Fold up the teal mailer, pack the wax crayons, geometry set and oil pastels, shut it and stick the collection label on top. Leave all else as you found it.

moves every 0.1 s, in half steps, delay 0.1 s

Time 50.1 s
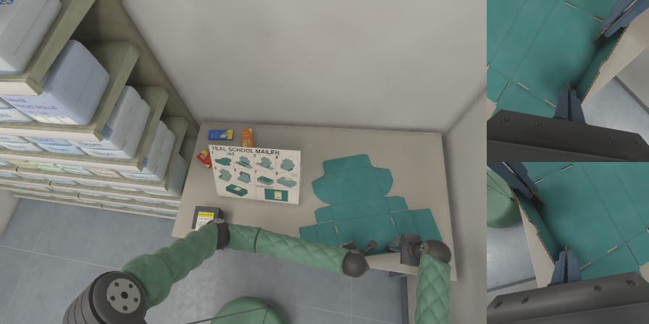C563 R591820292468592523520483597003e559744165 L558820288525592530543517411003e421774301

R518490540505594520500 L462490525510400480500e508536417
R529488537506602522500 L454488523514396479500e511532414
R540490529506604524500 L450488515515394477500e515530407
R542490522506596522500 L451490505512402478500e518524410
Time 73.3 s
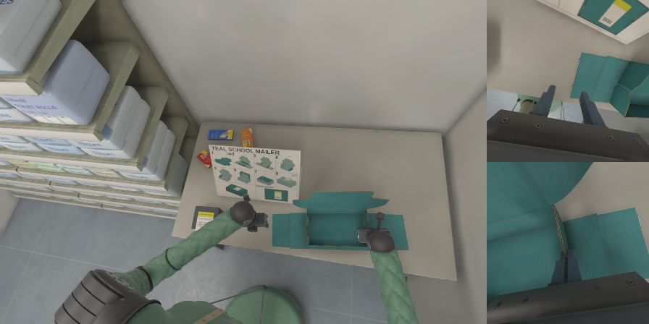C563 R572825312503591542600500494002e574765163 L461809316518598498598482494047e343781259

hold
hold
hold
R497496497500500500500 L499498498
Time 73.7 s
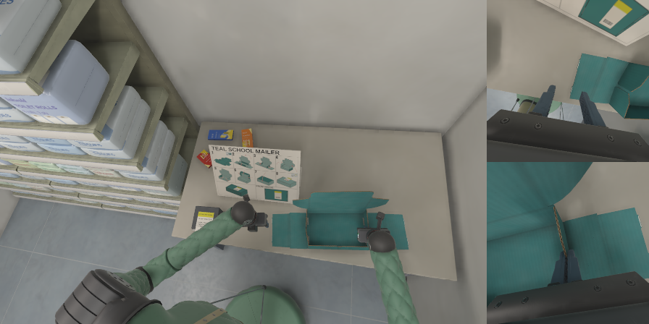C563 R572825312502591542600500494002e574765163 L462809317517598499598482494047e343781259

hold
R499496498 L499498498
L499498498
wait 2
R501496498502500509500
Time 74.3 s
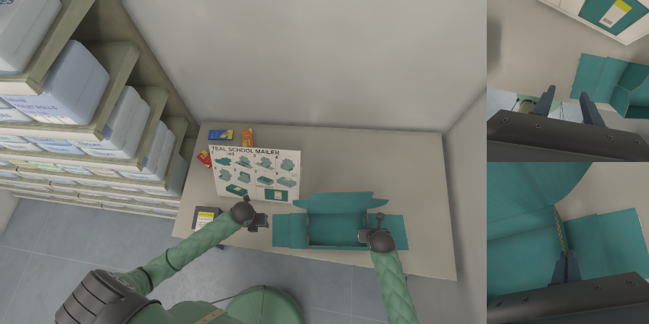C563 R572825312502591542600500494002e574765163 L462809316517598499598482494047e343781259

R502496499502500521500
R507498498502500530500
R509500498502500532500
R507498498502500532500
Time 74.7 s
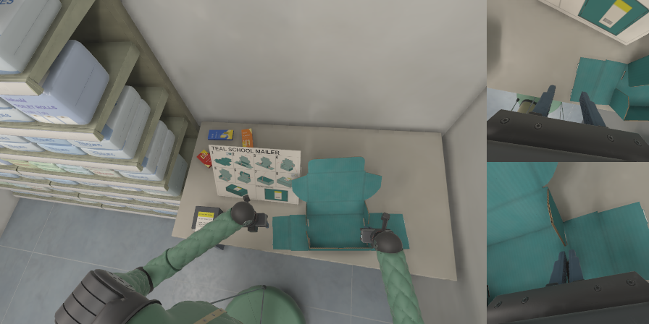C563 R573825312494590543599510494006e576764162 L462809316518598499598482494047e343781259

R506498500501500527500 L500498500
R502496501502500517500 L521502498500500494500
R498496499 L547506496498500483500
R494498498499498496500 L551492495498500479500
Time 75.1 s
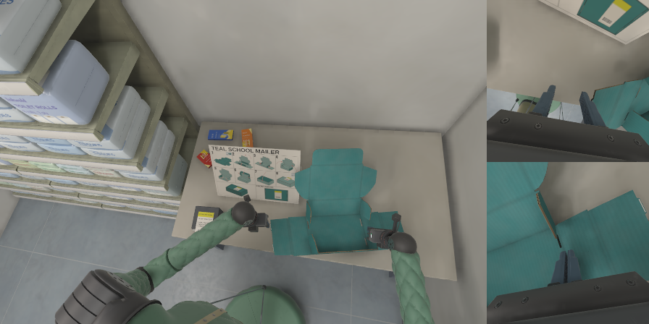C563 R575825312475586544595530494002e577763163 L464809316519598499598481494047e344782259

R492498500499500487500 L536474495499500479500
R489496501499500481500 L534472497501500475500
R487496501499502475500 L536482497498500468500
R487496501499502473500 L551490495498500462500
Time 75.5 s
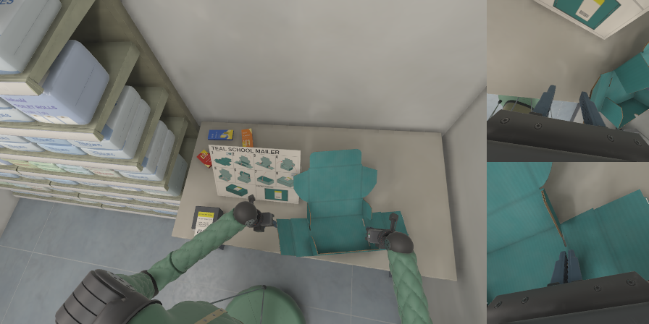C563 R574825312482588543597522495003e577763162 L473806316534594498594466494047e348783255

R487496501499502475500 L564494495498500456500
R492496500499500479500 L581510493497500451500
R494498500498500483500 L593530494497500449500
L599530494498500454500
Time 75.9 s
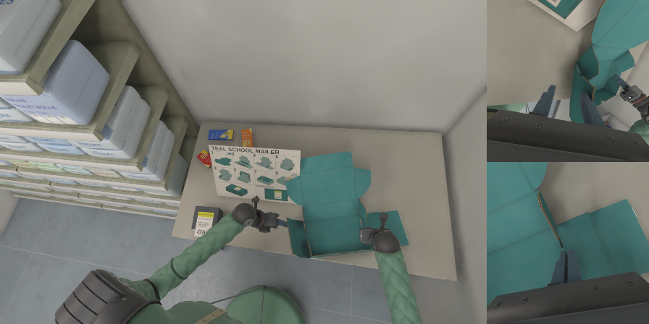C563 R573825312498590543600505495002e576764162 L487806315561579496579439495047e351785247

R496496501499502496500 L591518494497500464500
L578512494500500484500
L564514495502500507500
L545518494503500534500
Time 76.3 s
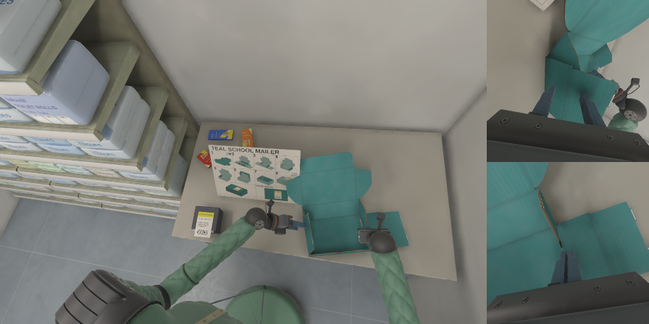C563 R573825312502591542600500495002e575765163 L506811314579562495562421496047e361788242

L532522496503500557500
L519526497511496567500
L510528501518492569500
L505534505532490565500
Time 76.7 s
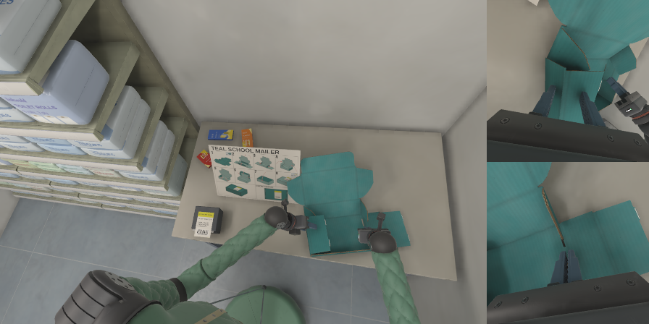C563 R572825312501591542600501495003e575765163 L514816313554584498584446495047e377790250

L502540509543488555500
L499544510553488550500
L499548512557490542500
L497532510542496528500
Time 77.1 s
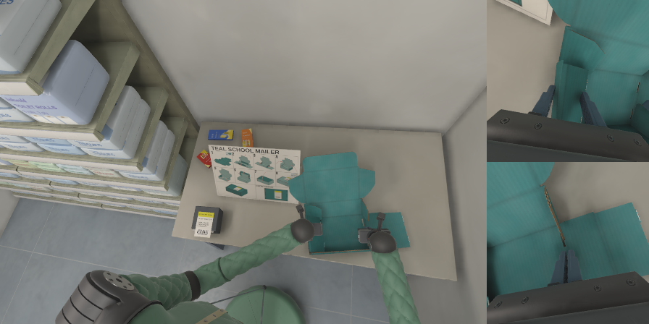C563 R572825312502591542600501495003e575765163 L515823315515595528599486493048e390791255

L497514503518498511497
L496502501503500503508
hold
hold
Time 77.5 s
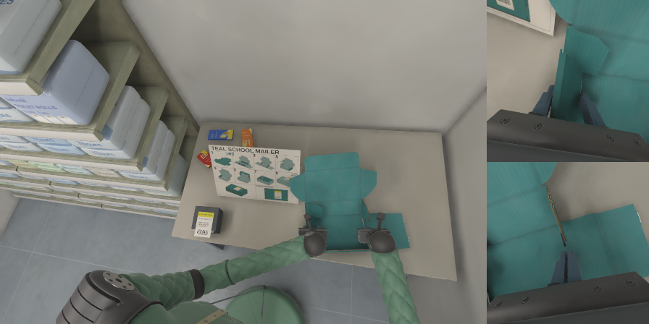C563 R572825312502591542600500495002e575765163 L515827316502589545600500494047e393791257

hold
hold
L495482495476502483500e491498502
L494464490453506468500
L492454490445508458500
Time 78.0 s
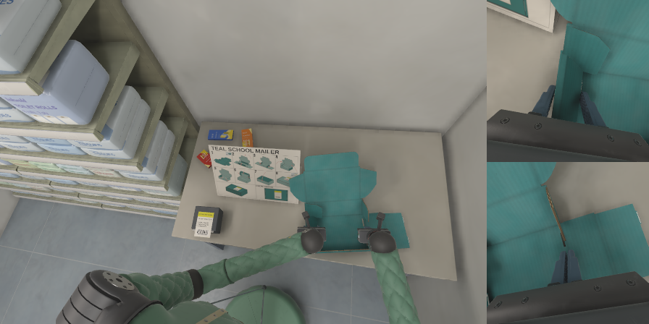C563 R572825312502591542600501495002e575765163 L515826315510593535599492493048e392790257

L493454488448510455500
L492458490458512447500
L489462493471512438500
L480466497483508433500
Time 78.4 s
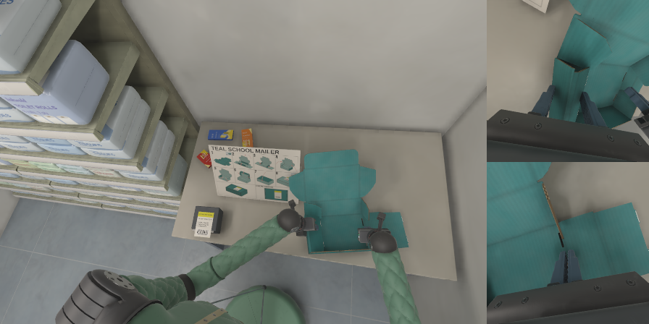C563 R572824312501591542600502495003e575764163 L514818313543590501590457494048e384791252

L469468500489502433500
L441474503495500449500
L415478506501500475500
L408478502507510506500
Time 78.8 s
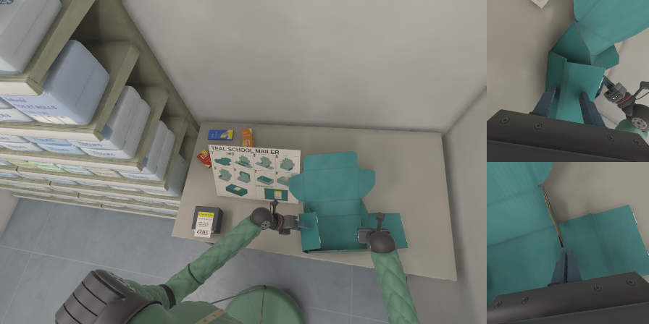C563 R572825312502591542600500494002e575765163 L505812313575566495566425496046e365788243

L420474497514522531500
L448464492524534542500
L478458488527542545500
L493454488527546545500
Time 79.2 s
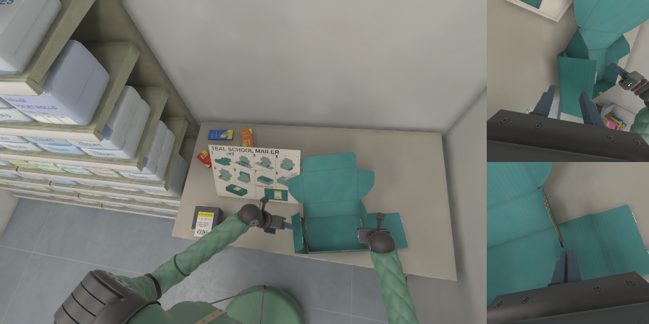C563 R572825312502591542600500494002e575765163 L491805312559580492577441474046e351784253

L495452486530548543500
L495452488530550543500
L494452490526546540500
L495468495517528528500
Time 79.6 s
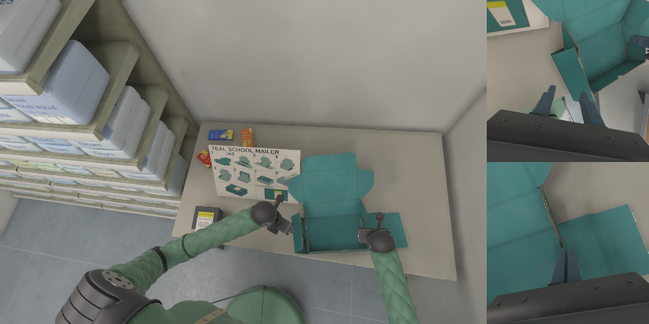C563 R572825312502591542600500494002e575765163 L491796310529596496575474439046e357781278

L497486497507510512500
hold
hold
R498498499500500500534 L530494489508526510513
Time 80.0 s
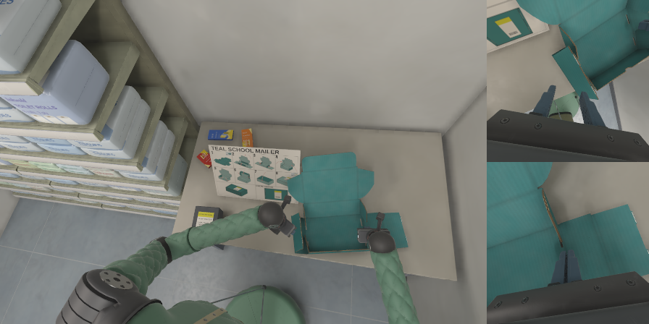C563 R572825312502590542600500494002e575765163 L491793309521598499571484432046e362780287

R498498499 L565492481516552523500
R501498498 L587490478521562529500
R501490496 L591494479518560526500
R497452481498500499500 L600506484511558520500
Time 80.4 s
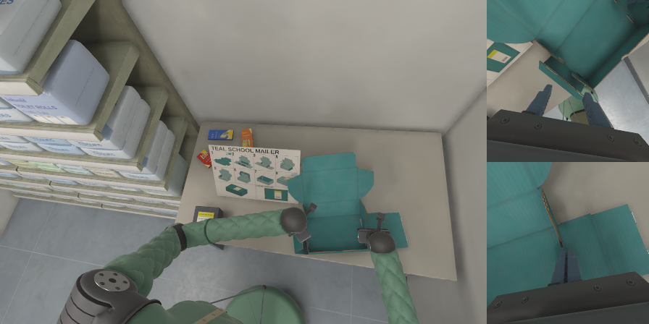C563 R572825312502590543600500494002e575765163 L505792306506600506544502410059e379777300

R494414469496498499500 L606522490505554512500
R499402498485494500500 L601544496500542506500
R503412540475488501500 L589568500497534503500
R503436580468484504500 L555598503496520501500
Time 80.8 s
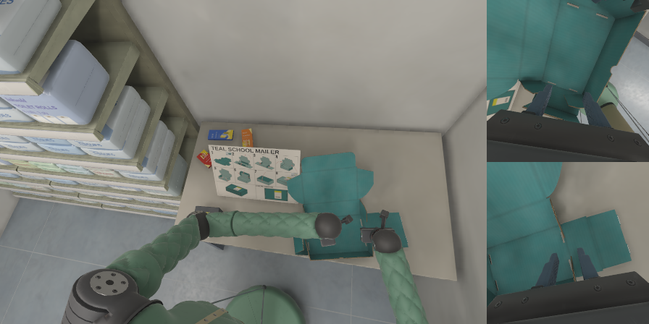C563 R573809310501593536600500497036e580761162 L527799304499600509509509401059e402772310

R497466593465484505500 L522616504497508497500
R490500589471486507500 L502614501
R486530573479490507500 L497602497
R486556544488494505500 L495582495501500498500
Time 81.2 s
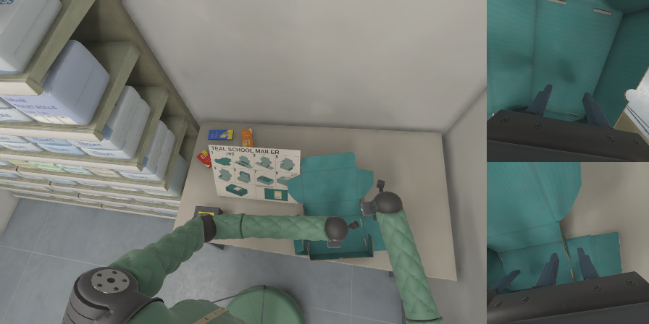C563 R573804326495598517600503506036e584758191 L533820305499600507502507400059e407773308

R491564516 L497556495
R495544503 L497528497
hold
L496512499
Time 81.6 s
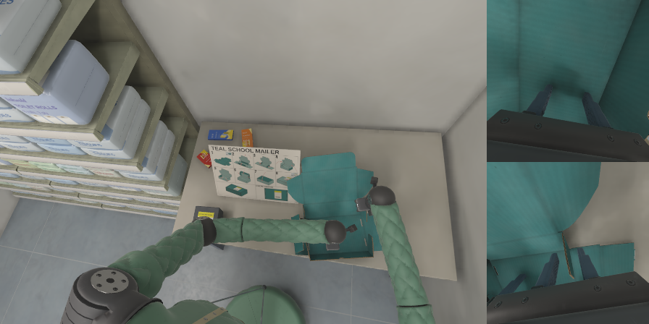C563 R571816332493599512599506509036e579760199 L533832304500600506502506400058e407774305

hold
hold
hold
hold
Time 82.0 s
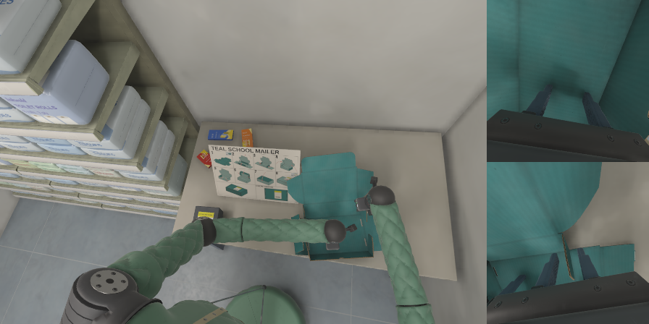C563 R571816333493599512599506509036e579761200 L533832304500600505502505400059e407775305

R500496500
R500496500
hold
hold
R498496499500500500464
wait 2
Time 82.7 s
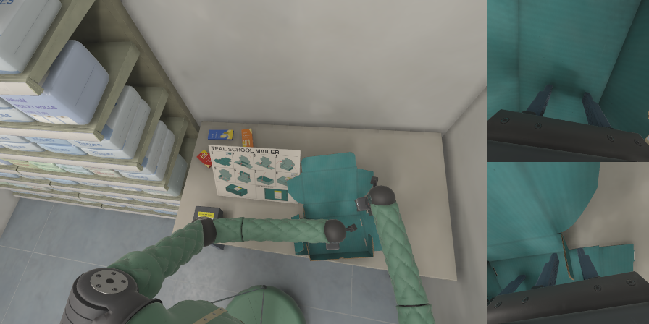C563 R571816333493599512599506509036e579760200 L533832304500600505502505400059e407775305

hold
hold
R500498500
hold
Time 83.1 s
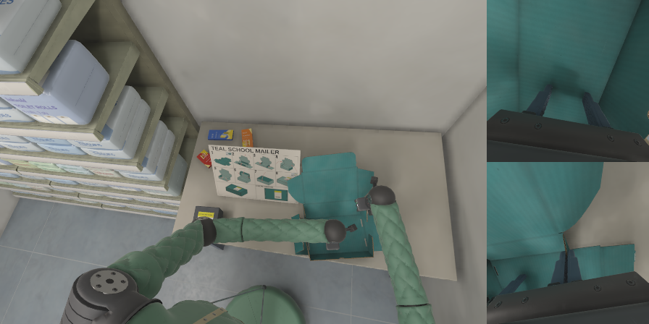C563 R571816333492599511599507509002e579760200 L533832304500600506502506400059e407775305

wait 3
R500498492513498499500
R501496480534496503500
R504498470550494505500
R505502468552492506500
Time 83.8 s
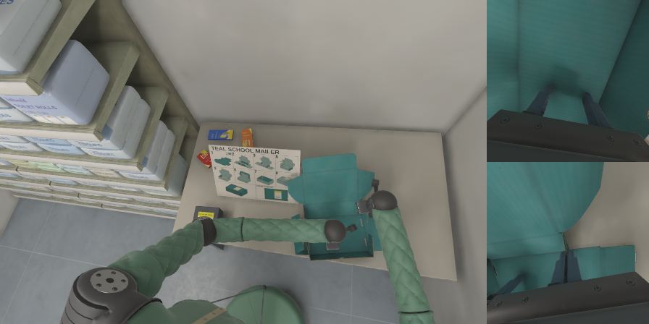C563 R571816331491597523599507512002e580761192 L533832305500600505501505400059e407775305

R503504468553492504500
R502508469549492503500 L494512500
R502510471549492503500
R501514473549492503500
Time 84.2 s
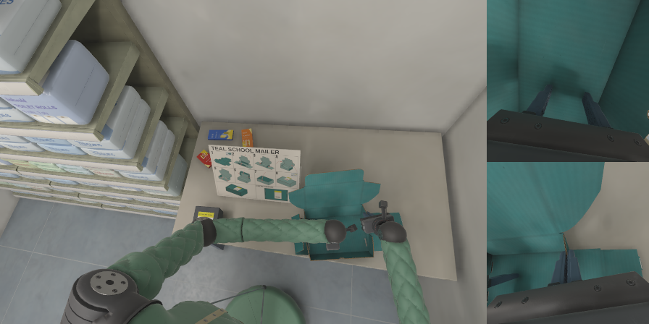C563 R572816326485583554598505519002e578763168 L533832304500600506502506400059e407774305

R502512478537494502500 L494486500
R502508486516498500500 L494438498
L494396498502496501500
L486380496502496501500
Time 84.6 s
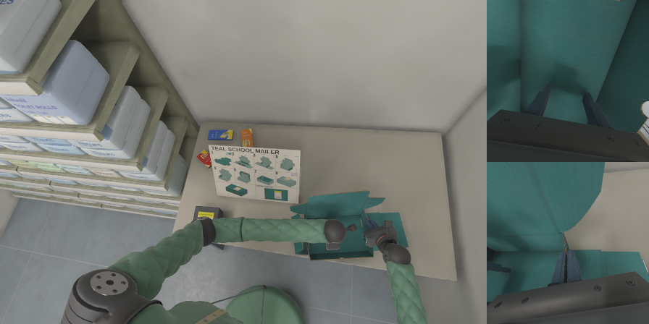C563 R573818321480561577597501525002e576762155 L533827304500600506502506400059e406774306

L459404489e481490524
L421440478
L399482474
L402506477
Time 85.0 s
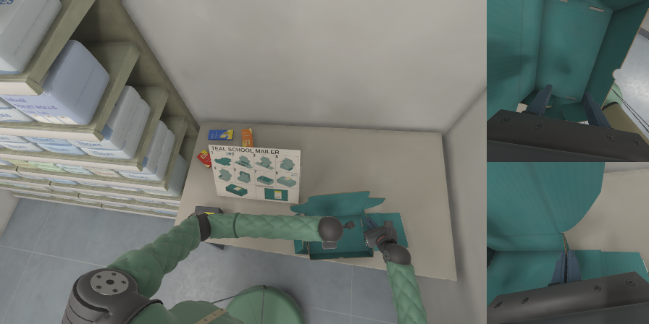C563 R573818321480561576597501525002e576762155 L525808302500600507504507400059e400773309

L431522496
L468528518
L493530531498500499500
L504528532496500501500
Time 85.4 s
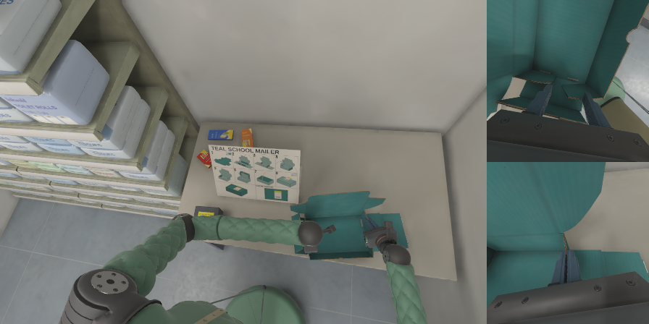C563 R573818320480562576597500525002e576762154 L510811301500600507504507400059e387773309

R498502499 L502528521496500501500
hold
L497516497
hold
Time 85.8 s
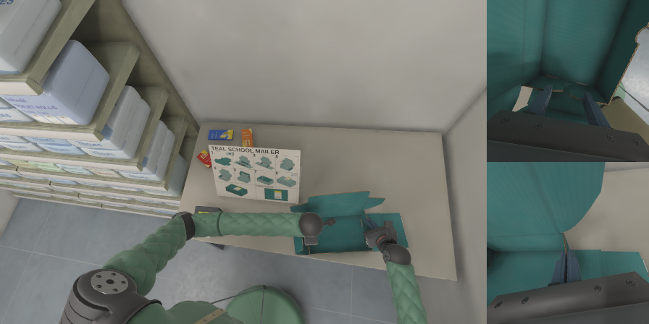C563 R573818321480562576597501525002e577762155 L511814307499600504503504400058e387772310

hold
hold
R500502500501502498534 L495508496500500500489
L497510497
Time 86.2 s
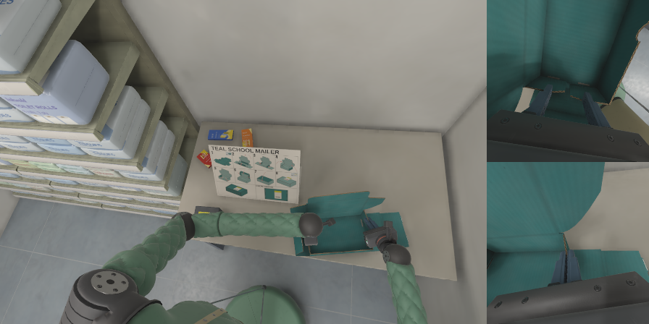C563 R573818321480562576597500525002e577762155 L511814307500600504503504400058e386772310

R500500500498500499500 L496512499
R497498497494502498500 L496514499
R496508484474510495500
R494522469450520493500
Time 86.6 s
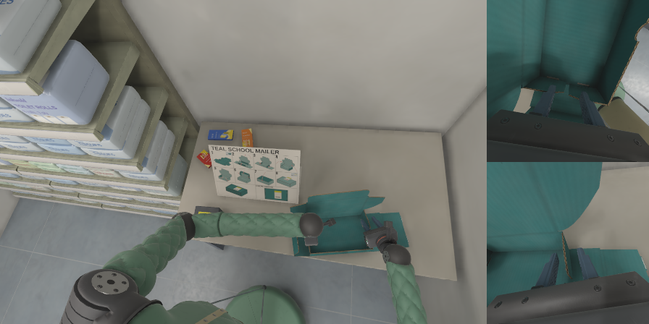C563 R573819320482564574597500524036e576762155 L512815306499600504503504400046e387772310

R498526462439526489500
R498522460441526490500
R499512473460518493500
hold
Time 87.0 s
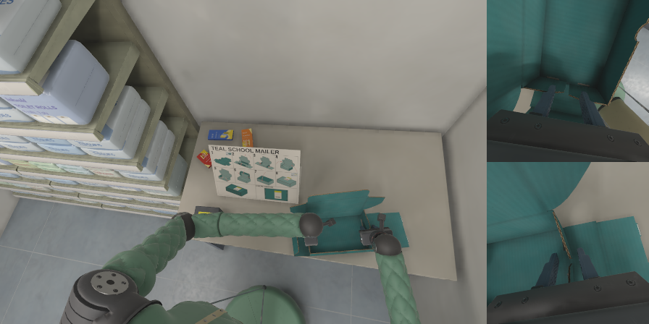C563 R573824312497589546600500507036e573766161 L512815306500600504503504400047e386772310

hold
hold
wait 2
R496498501
R496500501
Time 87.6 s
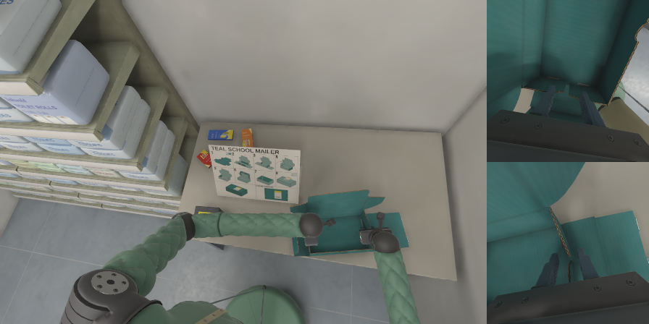C563 R573825312498590543600500505036e573766163 L512815306500600504503504400047e387772310

hold
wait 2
R494496498500500500464
R492496500
hold
